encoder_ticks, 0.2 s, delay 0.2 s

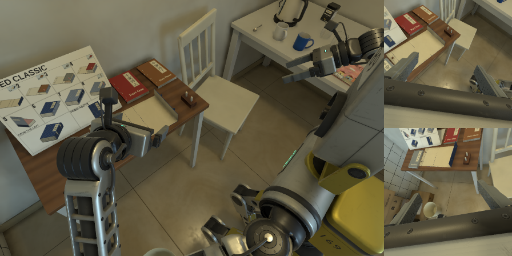R joints 97 97 -34 143 -59 80 46, 273 -238 391, 67 38 -64, 31 -92 -22, 110. L joints 76 65 -31 106 -66 85 -15, 426 229 399, 38 -69 -62, -88 -47 -2, 110. Torso joints 343. Base. Camera 146 380 821, 36 -45 -82, -72 -69 6
3156,3149,1664,3673,1375,2958,2569,110,2908,2793,1693,3257,1297,3020,1872,110,343,0,0,2048

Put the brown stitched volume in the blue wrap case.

3157,3148,1665,3674,1375,2959,2571,110,2908,2794,1694,3257,1298,3020,1872,110,343,123,0,2054
